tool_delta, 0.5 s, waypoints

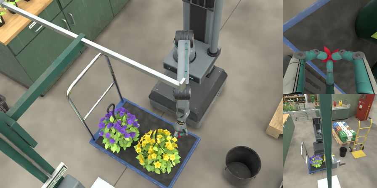R 17 2191 989, -17 96 -24, -98 -15 12, 14, tips 0 -17 132, 12 7 132, -12 7 131. Camera 2433, -10 84 53, 99 12 0

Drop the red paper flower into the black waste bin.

R595319448505515496486t500502499i495497497m503500499
